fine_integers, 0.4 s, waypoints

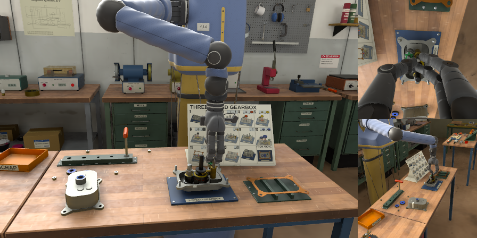R 794 -91 128, 3 0 -100, 100 5 3, 0, tips 0 -10 177, 15 13 178, -15 4 176. Base. Camera 1659 -273 552, -95 6 -31, 6 100 2
79439,-9120,12786,21473,22636,356,0,0,-1035,17671,1517,1251,17814,-1517,408,17567,0,0,0

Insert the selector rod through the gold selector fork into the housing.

79894,-9092,12855,14281,27766,604,77,0,-242,17226,1517,219,17435,-1517,272,17462,0,-4,-3
